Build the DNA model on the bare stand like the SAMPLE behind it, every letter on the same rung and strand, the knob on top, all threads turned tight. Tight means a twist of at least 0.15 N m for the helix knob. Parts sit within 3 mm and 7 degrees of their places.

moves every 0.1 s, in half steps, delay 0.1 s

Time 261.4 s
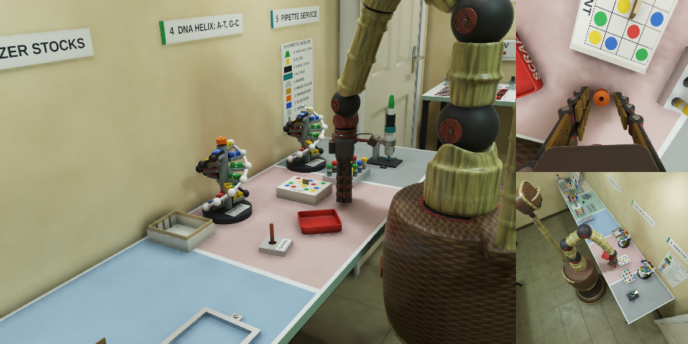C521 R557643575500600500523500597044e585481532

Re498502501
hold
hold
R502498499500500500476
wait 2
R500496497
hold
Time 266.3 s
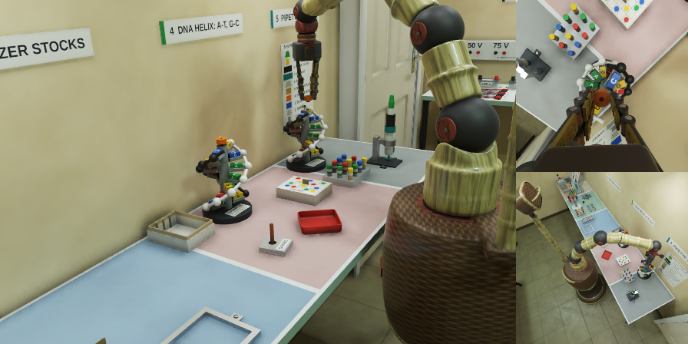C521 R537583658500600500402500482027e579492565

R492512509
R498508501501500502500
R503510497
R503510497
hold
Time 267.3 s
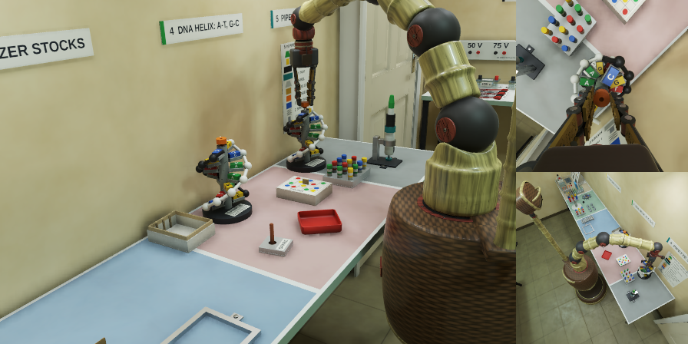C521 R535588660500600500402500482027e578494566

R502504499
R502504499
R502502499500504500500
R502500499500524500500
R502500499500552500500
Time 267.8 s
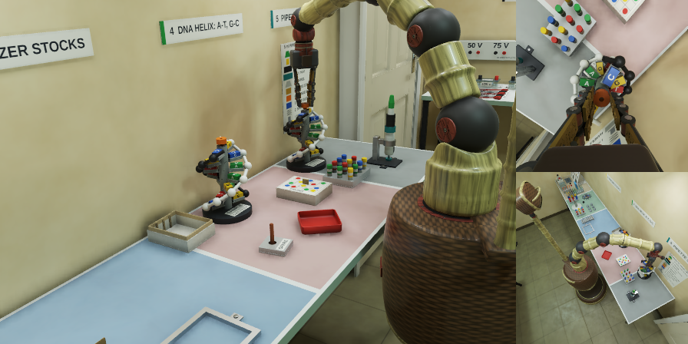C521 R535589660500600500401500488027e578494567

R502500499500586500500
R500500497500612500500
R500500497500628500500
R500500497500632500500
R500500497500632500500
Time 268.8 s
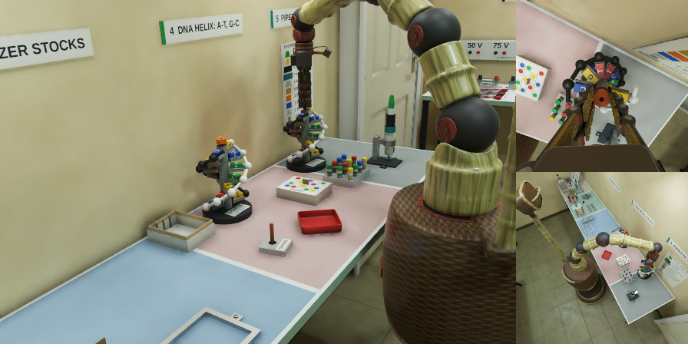C521 R536589660500600500533500594027e578494567

R499500498498630501500
R499500498500630500500
R499500498501632502500
R499500498501632502500
R499500498501630502500
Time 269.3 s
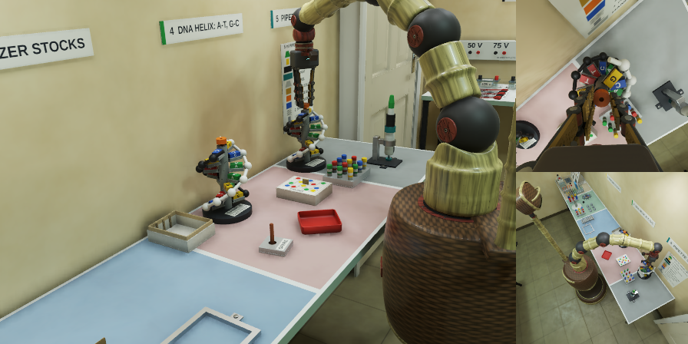C521 R536589660500600500599500511027e578494567

R499500498500630500500
R500500500500632500500
R500500500500632500500
R500500500500630500500
R500500500500630500500
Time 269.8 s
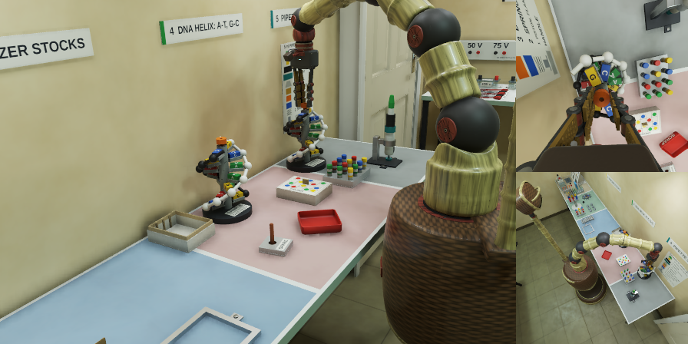C521 R536589660500600499563500422027e578494567

R500500500500632500500
R500500500500632500500
R500500500500630500500
R502500499500626500500
R502500499500606500500
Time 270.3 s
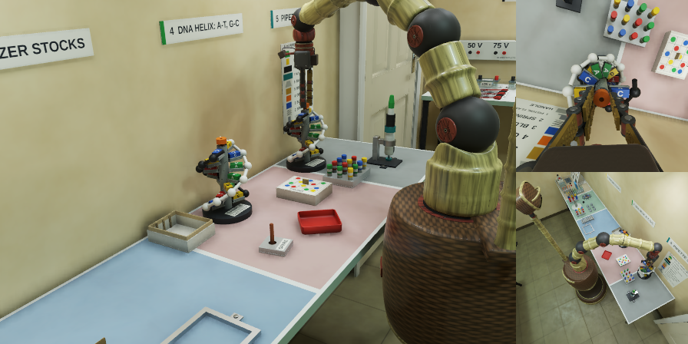C521 R535589660500600500458500409027e578494567

R502500499500580500500
R502500499500544500500
hold
hold
hold
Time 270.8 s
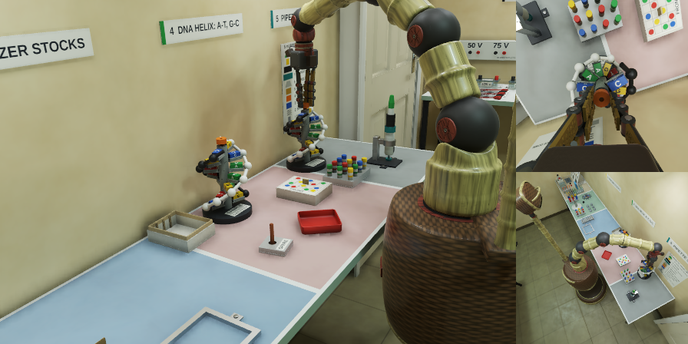C521 R535589660500600500421500438027e578494567

R502496496
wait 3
R502498499500500500511
R502498499500498500500
hold
R502500499500498500500
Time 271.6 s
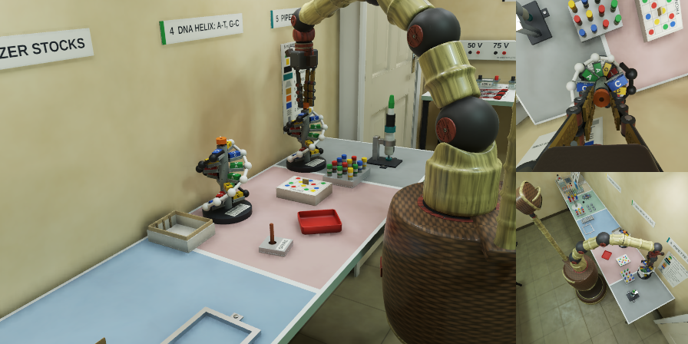C521 R535589660500600500422500438027e578494567

R502498499500498500500
R503496497500492500500
R502494496501474502500
R502494496501448502500
R502494496502414499500
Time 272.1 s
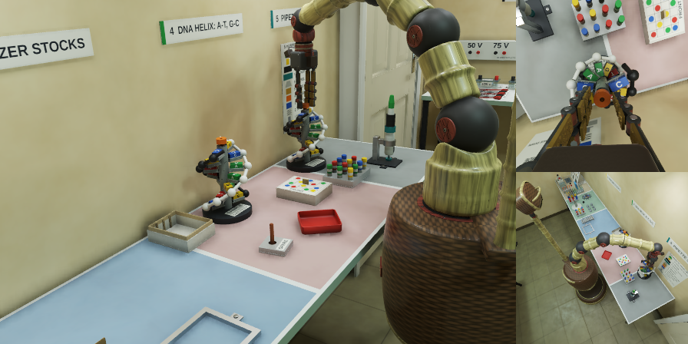C521 R535590660499600500430499429038e578494567

R503496497502388499500
R500498497500374500500
R502496499500372500500
R503496497500372500500
R502494496501372502500
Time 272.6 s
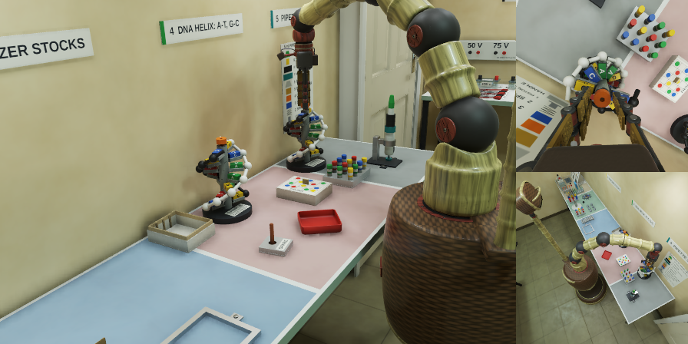C521 R535590660500600500521500402038e578494567

R502496496501372502500
R500496497500370500500
R503496497500370500500
R502496499500372500500
R503494497503372500500
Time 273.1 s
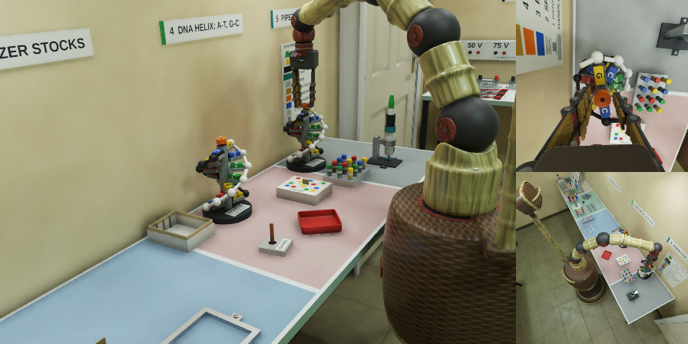C521 R535589660500600500597500475038e578494567

R502496496503372500500
R502496496500370500500
R500498497500370500500
R502498499500372500500
R502494499503372500500
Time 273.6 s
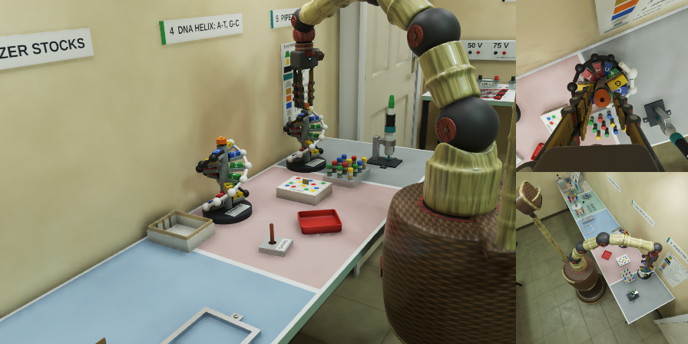C521 R535589660500600500573501568038e578494567

R502494496502372499500
R502494496500370500500
R500498497500370500500
R502496499501372502500
R500496497501372502500
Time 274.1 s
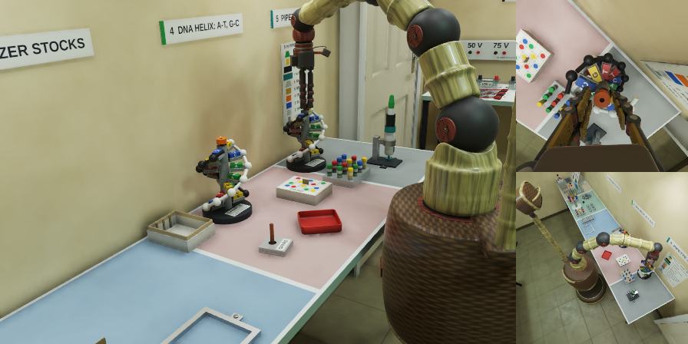C521 R535589660500600500472500596038e578494567

R502494496501372502500
R503496497500372500500
R503496497502376499500
R502496499503396500500
R500496497501422502500
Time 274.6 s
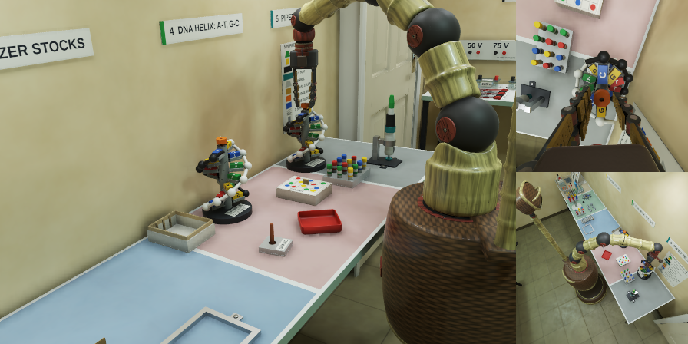C521 R535589660500600500400500509038e578494567

R502494496500458500500
R502496496500484500500
hold
hold
R503496497500502500482
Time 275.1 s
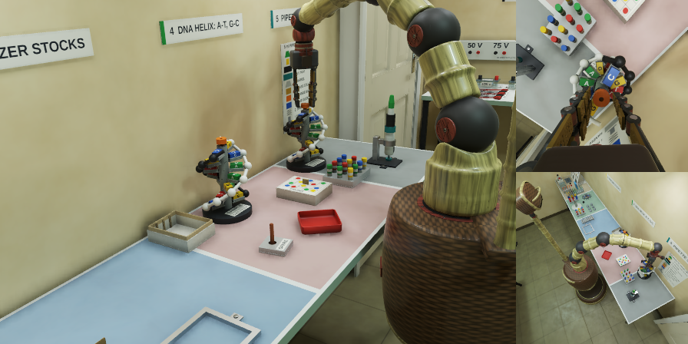C521 R535589660500600500402500483038e578494567

hold
R502496499500502500500
R500496497500502500500
R502496496500504500500
R502496496500508500500
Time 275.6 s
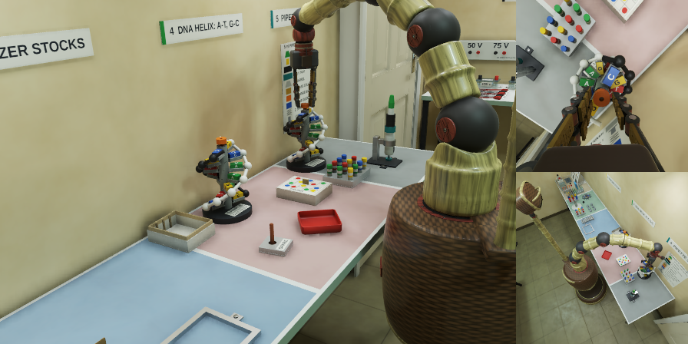C521 R535589660500600500401500484030e578494567

R503496497500526500500
R502496499500552500500
R502496499500586500500
R502496499500612500500
R500496497500626500500
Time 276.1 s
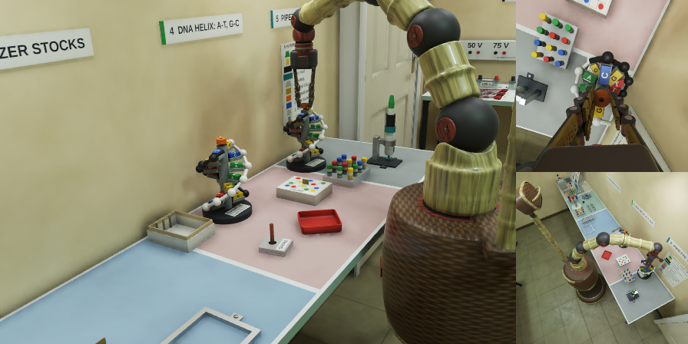C521 R535589660500600500407500538027e578494567

R500496497500628500500
R500496497500628500500
R500496497500628500500
R500496497500630500500
R500496497500630500500
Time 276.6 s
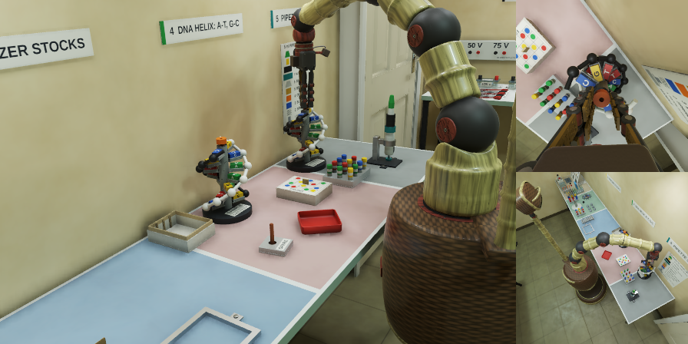C521 R536589660500600500481500598027e578494567

R500496497498628501500
R500496497498628501500
R500496497500630500500
R500496497500630500500
R499496498501628502500
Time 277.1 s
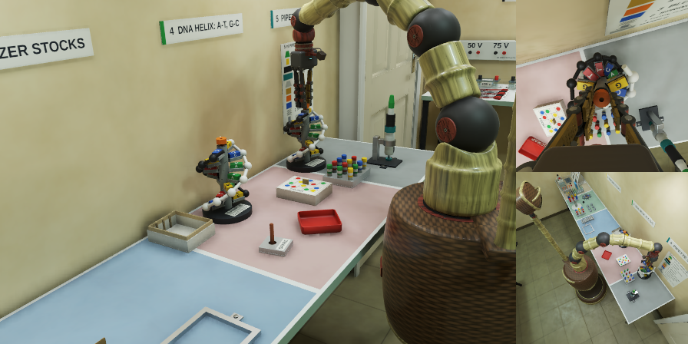C521 R536589660500600500586500551027e578494567

R499496498501628502500
R499496498501630502500
R499496498501630502500
R499496498501628502500
R499496498500628500500
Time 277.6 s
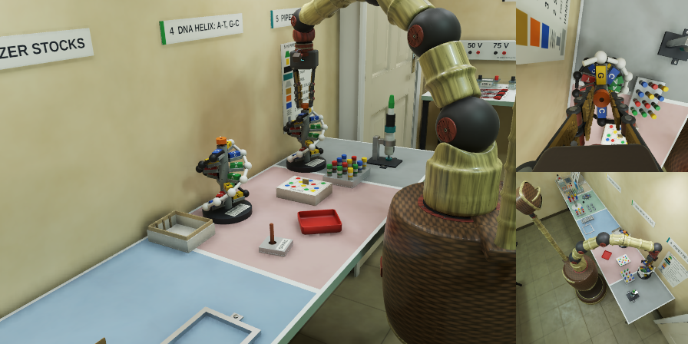C521 R536589660500600500584500446027e578494567

R500496500500630500500
R500496500501630502500
R500496500501628502500
R500496500500628500500
R500496500500630500500
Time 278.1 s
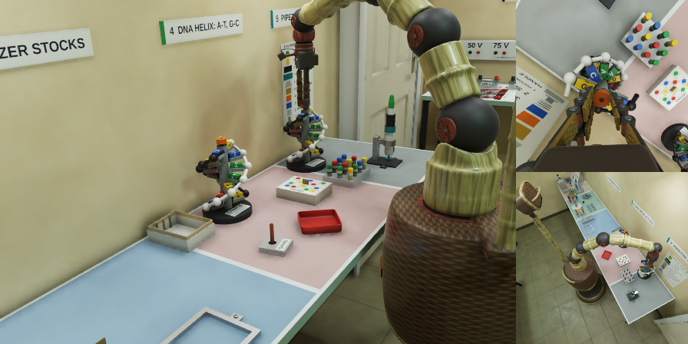C521 R536589660500600500500500400027e578494567

R500496500500626500500
R502496499501604502500
R502496499501576502500
R502496499500542500500
R502496499500518500500
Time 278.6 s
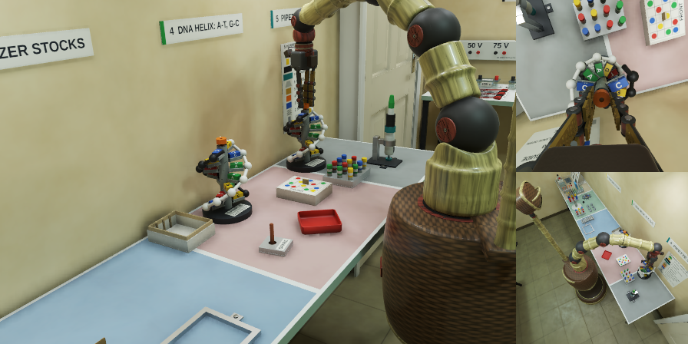C521 R535590660500600500422500437027e578494567

hold
hold
R502496499501498502511
R502496499501496502500
hold
R502496499500496500500
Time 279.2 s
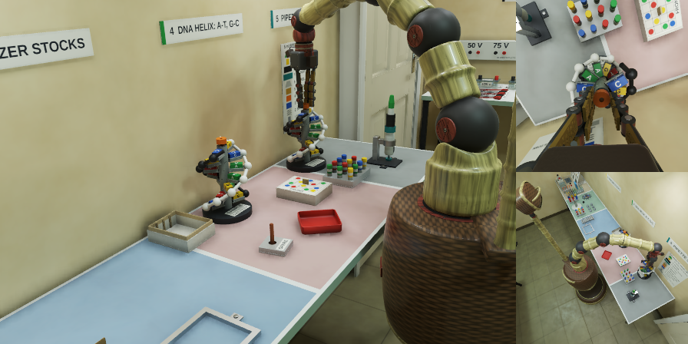C521 R535589660500600500421500438029e578494567

R503496497500496500500
R502496496500492500500
R502494496500472500500
R502496496500448500500
R502496499503414500500
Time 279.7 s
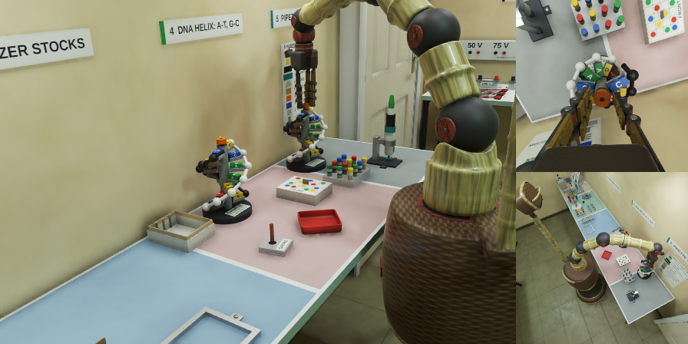C521 R535589660500600499430499428038e578494567

R500496497501388502500
R500494497500374500500
R502496496500372500500
R503498497501372502500
R503496497501370502500
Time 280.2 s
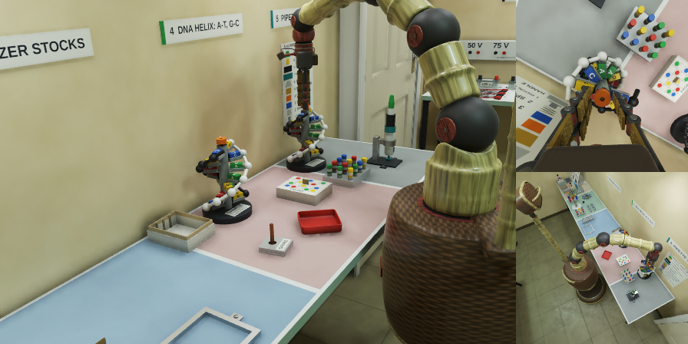C521 R535589660500600500510500400038e578494567

R503496497502370499500
R500496497502370499500
R500496497500372500500
R502496496500372500500
R503496497500372500500
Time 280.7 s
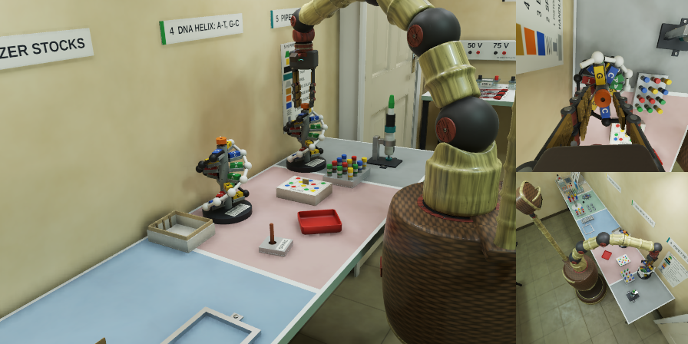C521 R535589660500600500597500475038e578494567

R503496497501370502500
R502496499501370502500
R503496497500370500500
R502496496502372499500
R500496497502372499500
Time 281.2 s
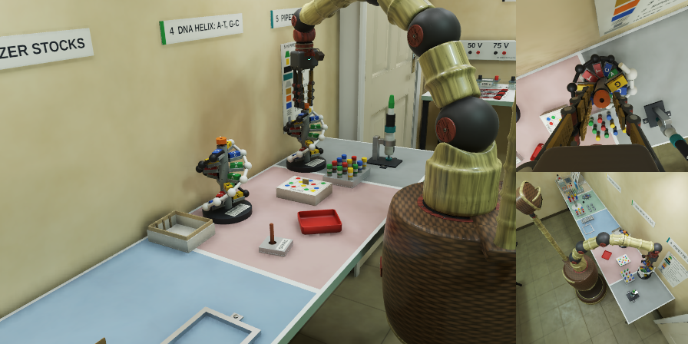C521 R536589660500600500565500576038e578494567

R500494497501370502500
R500494497500370500500
R503496497500372500500
R500496497500372500500
R502496496501370502500
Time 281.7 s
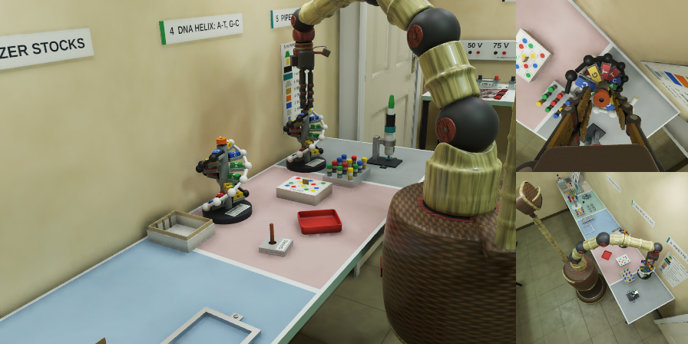C521 R535589660500600500461500592038e578494567

R502496496501370502500
R503496497501372502500
R502496499502376499500
R502496499502396499500
R500496497500422500500
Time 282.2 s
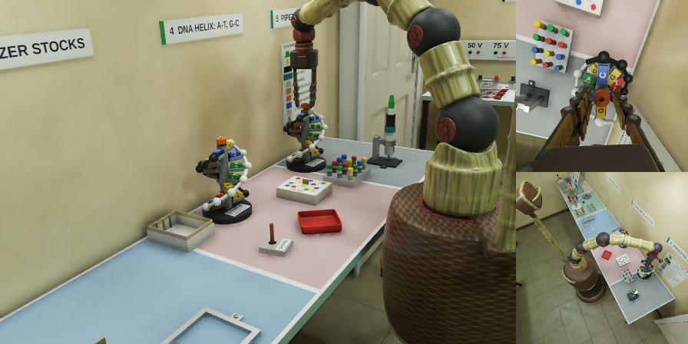C521 R536589660500600500402500518038e578494567

R502494496501458502500
R503496497501484502500
hold
hold
R500496497
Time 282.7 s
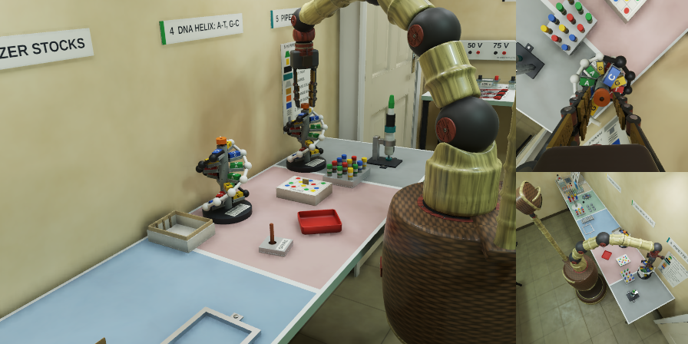C521 R536589660500600500402500481038e578494567

R500496497500500500482
R502496496500502500500
hold
R503496497500504500500
hold
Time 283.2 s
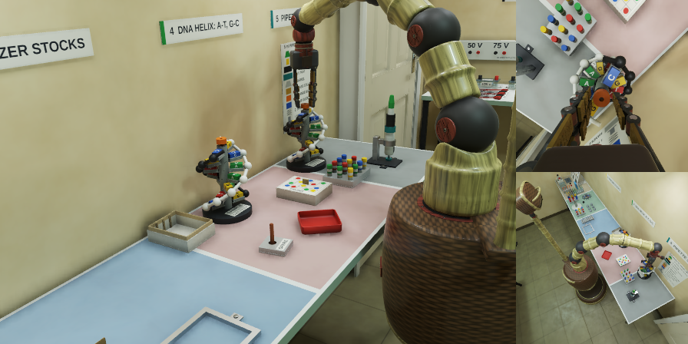C521 R535589660500600500402500482033e578494567

R500496497500502500500
R500496497500516500500
R500496497500538500500
R500496497500570500492
R500496497500600500500
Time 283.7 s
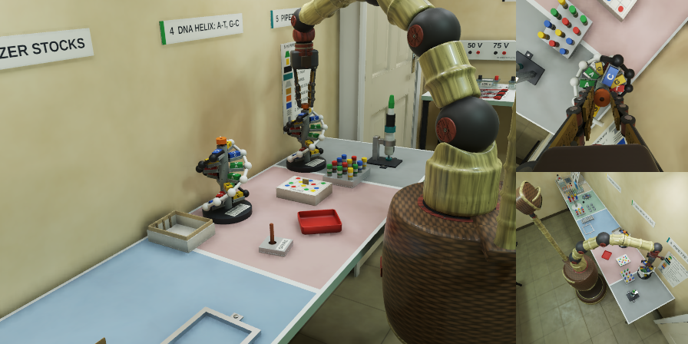C521 R536589660500600500400500495027e578494567

R500496497500620500500
R500496497500628500500
R500496497500630500500
R500496497500630500500
R499496498500630500500
